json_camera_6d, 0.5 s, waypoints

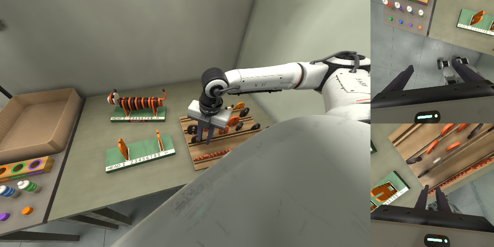R 76 63 557, 0 65 76, 90 33 -29, 24. L -399 175 172, 0 65 76, 79 -47 40, 128. Base. Head -38 49. Camera 587, 0 -65 -76
{"right": {"position": [0.076, 0.063, 0.557], "rotation": [0.442, -0.683, 0.582, 0.897, 0.334, -0.291], "gripper": 0.024}, "left": {"position": [-0.399, 0.175, 0.172], "rotation": [-0.614, -0.599, 0.514, 0.789, -0.466, 0.400], "gripper": 0.128}, "base": [0.000, 0.000, 0.000], "head": [-0.661, 0.861]}

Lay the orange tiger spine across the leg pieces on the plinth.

{"right": {"position": [0.120, 0.074, 0.559], "rotation": [0.867, -0.377, 0.326, 0.499, 0.654, -0.569], "gripper": 0.024}, "left": {"position": [-0.399, 0.175, 0.172], "rotation": [-0.614, -0.599, 0.514, 0.789, -0.466, 0.400], "gripper": 0.128}, "base": [0.000, 0.000, 0.000], "head": [-0.660, 0.861]}
